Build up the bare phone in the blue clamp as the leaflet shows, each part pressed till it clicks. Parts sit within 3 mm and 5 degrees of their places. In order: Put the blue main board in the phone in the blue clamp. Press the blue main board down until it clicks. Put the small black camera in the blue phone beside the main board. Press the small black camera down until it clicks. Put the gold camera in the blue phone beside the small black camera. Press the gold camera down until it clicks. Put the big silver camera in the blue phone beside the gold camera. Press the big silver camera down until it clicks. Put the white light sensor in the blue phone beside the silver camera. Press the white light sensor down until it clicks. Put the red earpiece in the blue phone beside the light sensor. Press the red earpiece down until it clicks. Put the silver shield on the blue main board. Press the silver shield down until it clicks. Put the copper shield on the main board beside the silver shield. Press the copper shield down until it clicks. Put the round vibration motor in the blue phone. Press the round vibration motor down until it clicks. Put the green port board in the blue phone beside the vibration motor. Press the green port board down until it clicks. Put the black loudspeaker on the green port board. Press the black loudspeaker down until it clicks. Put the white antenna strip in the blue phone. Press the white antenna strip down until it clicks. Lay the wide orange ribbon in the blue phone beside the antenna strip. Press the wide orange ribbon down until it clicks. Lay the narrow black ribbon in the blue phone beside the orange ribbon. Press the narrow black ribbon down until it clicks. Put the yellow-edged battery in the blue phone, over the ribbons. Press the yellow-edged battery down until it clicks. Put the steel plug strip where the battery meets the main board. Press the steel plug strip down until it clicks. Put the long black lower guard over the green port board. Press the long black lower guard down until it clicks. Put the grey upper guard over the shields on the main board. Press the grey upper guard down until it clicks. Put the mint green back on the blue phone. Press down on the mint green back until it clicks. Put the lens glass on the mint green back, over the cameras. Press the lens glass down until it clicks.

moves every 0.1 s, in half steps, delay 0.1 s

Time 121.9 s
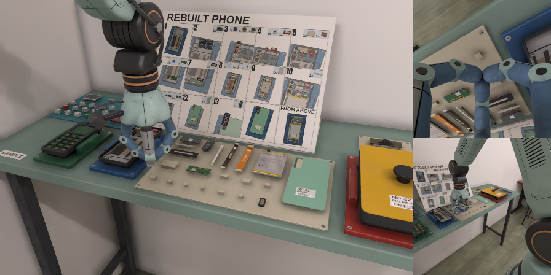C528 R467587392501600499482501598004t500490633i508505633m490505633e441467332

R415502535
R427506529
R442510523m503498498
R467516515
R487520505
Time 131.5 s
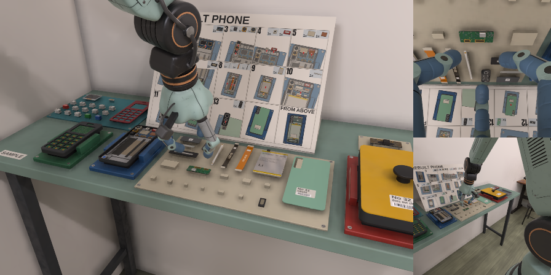C528 R491582397511595528434486574048t500466646i526515646m473516646e446465326

Rt500500501
hold
R500500500
hold
R500506500
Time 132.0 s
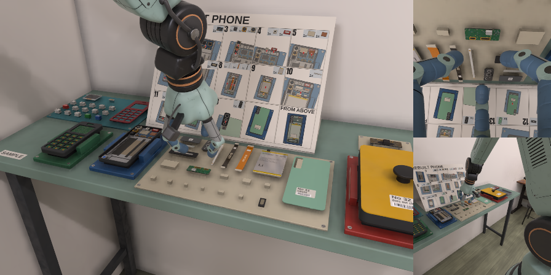C528 R493582397511595529433485573049t500467647i528516647m472516647e447466326

R500518500
R501530502
R501536502
R498534501
R497528499
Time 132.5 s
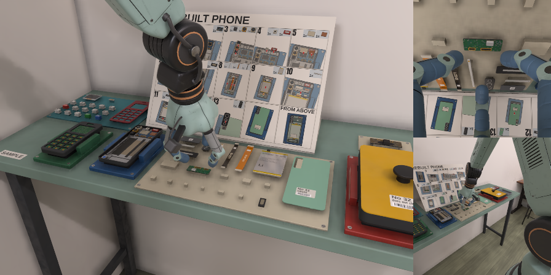C528 R493589398511595529433485573049t500467647i528516647m472516647e449468329

R499518498499500498500
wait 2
Ri501500500
hold
Rt500502499i498498499m502499499
Ri496498499m503498499
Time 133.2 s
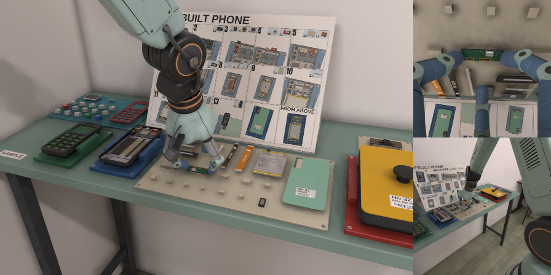C528 R493592398511595529433486573050t500467647i528516647m472516647e450469331

hold
Rt500501500
Rt500503501m502499501
hold
Rt500501500i498498500m502499500
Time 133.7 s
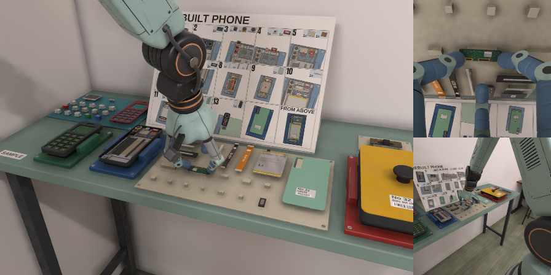C528 R493592398511595529433486573043t500470646i524515646m474515646e450469331

Rt500501500i497498500m503498499
Ri497498500
hold
hold
R500486500
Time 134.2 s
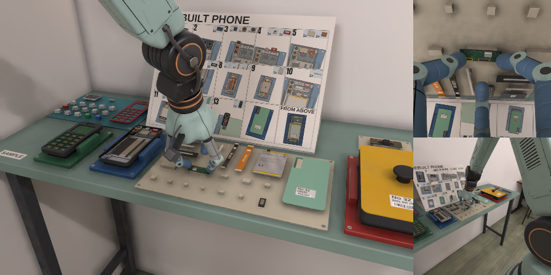C528 R493591398511595529433486573038t500471647i523514646m478513646e450469331

R495472503
R475464504
R453464504
R429476507501498502500
R411490510
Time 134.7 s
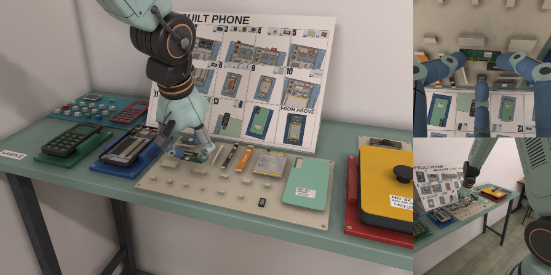C528 R488584398512595529433486573038t500471647i522514646m478513646e445466327

R404496511
R407500512500498500500
R413502511
R421504509499498503500
R434506507
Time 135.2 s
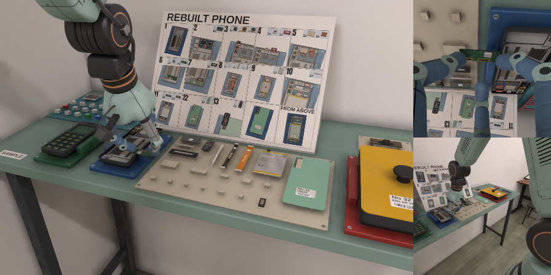C528 R463583401511595529432486572038t500471647i522514646m478513646e437462324

R451510505501498502500
R472516503
R489520501
hold
R500504500
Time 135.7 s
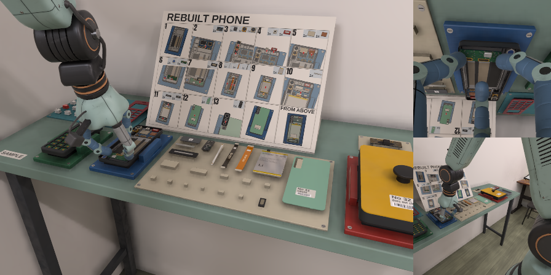C528 R452586402510595530431485571038t500471647i522514647m478513646e434463326

hold
hold
R502504499500498500500
R502504499500496500500
hold
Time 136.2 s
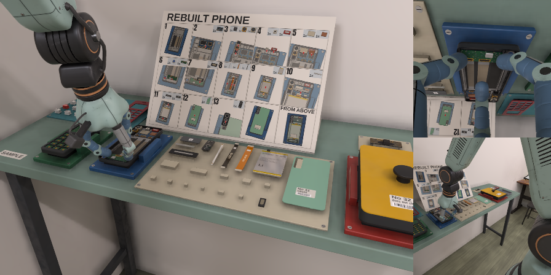C528 R452587402510595530430485570038t500472646i523515647m478513646e434463326

hold
R500500500
hold
hold
hold
hold
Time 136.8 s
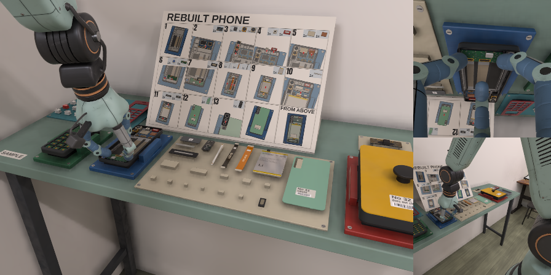C528 R452587402510595530430485570038t500472646i523515647m478513646e434463326

Rt500499500i499498499m499501500
Rt500497500i502500499m497502500
Rt500495501i505501500m495503501
Ri505502500m495503500
Rt500494501i505502501m497502501
Rt500494501i502501500m498501500
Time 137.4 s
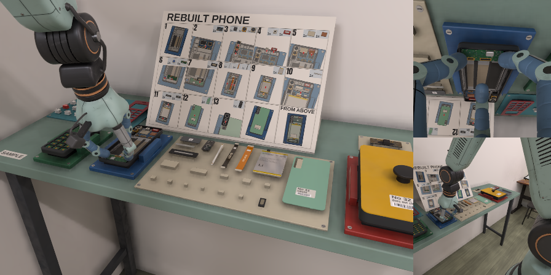C528 R452587402510595530430485570043t500472646i526515646m474515646e434463326

Rt500493501
Rt500493501
Rt500493501
Rt500492502
R503494501490502503500
R504482503480504506500t500492502
R504478503479504507500t500497501
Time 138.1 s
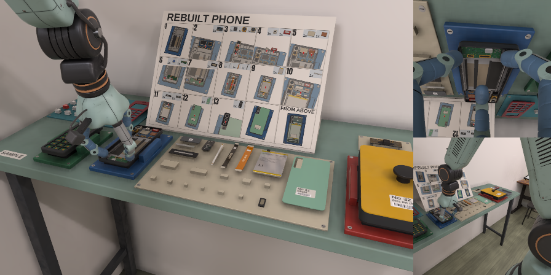C528 R452586402509597525431488571051t500464647i528516647m472516646e434463326

R504478503480504506500t500503499
R502486504487504505500t500504499
R501496502t500504499
Rt500502500
hold
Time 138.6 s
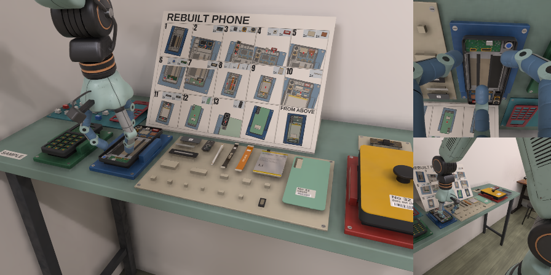C528 R453582402505599513433494574049t500467646i528516647m472516646e435464329

Rt500503500i497498500m503499500
Rt500512500i490494500m510494500
Rt500507500i495497500m505497500
Rt500504498i495497498m506497498
Rt500504500i496497500m504498500
Rt500504499i495497499m505497499
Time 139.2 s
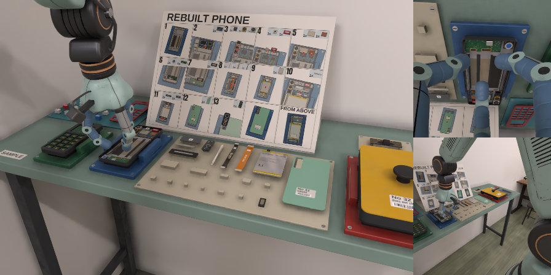C528 R453582402505599513433494574033t500476646i521512646m479512646e435464329

Rt500508498i491495497m508495497
Rt500499500i500501500m500500501
Rt500502500i497498499m503498499
Rt500498501i502501501m498501501
Rt500503499i496497499m504497498
R500504500t500499501i501501501m499500501
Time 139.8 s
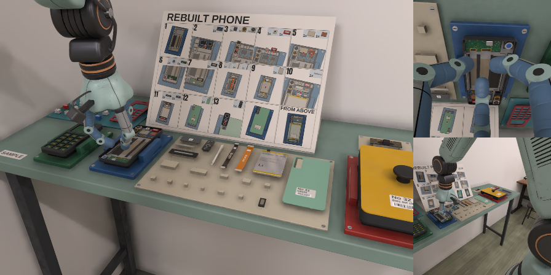C528 R453582402505599513433494574021t500481645i515509645m485509645e435464329

R500508500t500503499i496498499m504498499
R500510500t500498501i504502502m497502502
R500510500
R500512500
R500512500t500499501
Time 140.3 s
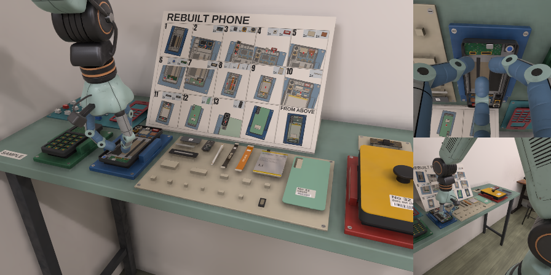C528 R452584402505599513433494574022t500480646i516509646m484509646e435465330

R500512500
R500510500
R500510500
R500512500
R500510500
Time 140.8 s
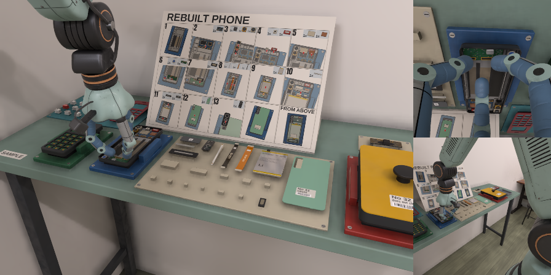C528 R452587402505599513433494574025t500479647i518510647m483510647e436466332

R500506500499504498500
R500504500499508498500
R500504500500508500500
R502506499500508500500
R502510499
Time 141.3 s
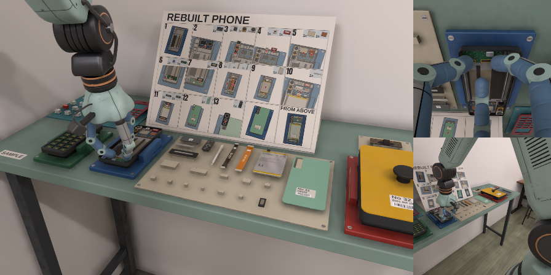C528 R453588402507599512436495577024t500480647i518510646m483510647e436466332

R500514500500502500500
R500518500t500499500i500500501
R500522500
R500526500
R501532502i501501502
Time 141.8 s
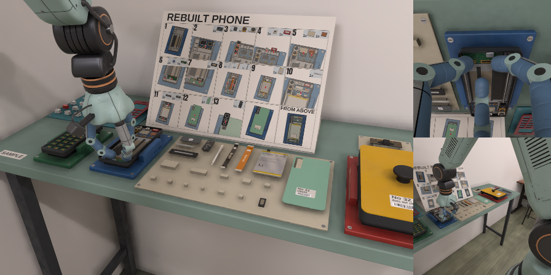C528 R453588402507599512438495578024t500480646i518510645m483510647e436466333

R501502502t500502500i497498500m504498498
R501500502t500505499i492496498m509495496
Rt500509496i489493494m512493493
Rt500508497i490494495m509495495
hold
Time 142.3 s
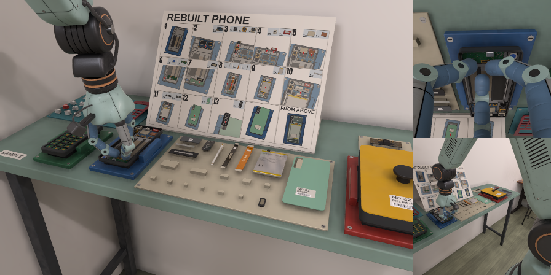C528 R453589402507599512438495578006t500487643i509506642m492504642e436467333

Rm501499500
R500494500t500490504i511506505m489507506
R500480500
R500476500
R500486500
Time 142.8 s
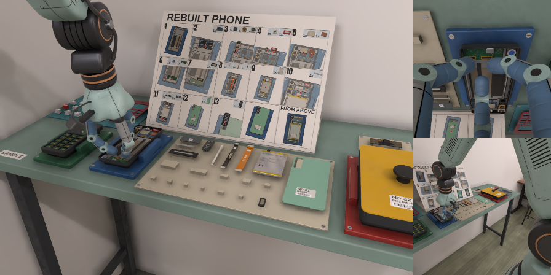C528 R453586402507599512438495578020t500481646i515509645m485509646e436466332

hold
R500500500
hold
R504496498t500505500i497498500m504498500
R512488494500502500500
R531486486498506501500t500505500i496498500m504498500
